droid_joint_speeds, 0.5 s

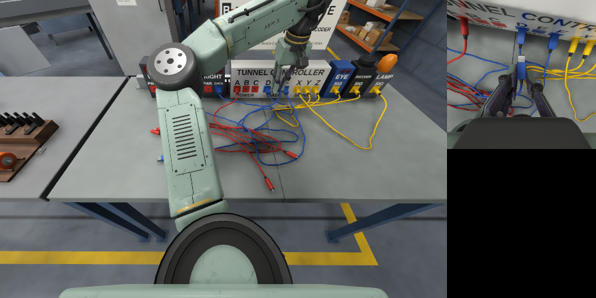R joints -22 111 78 80 -102 -102 -70, 767 -197 114, 13 2 -99, 15 -99 0, 16. Torso joints 565. Base. Head 0 52. Camera 232 0 428, 62 0 -78, 0 -100 0

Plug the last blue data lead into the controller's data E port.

[0.12, -0.15, 0.10, -0.12, 0.16, 0.12, 0.25, 1.00, 0.000, 0.000, 0.000, 0.000, 0.00, 0.00]
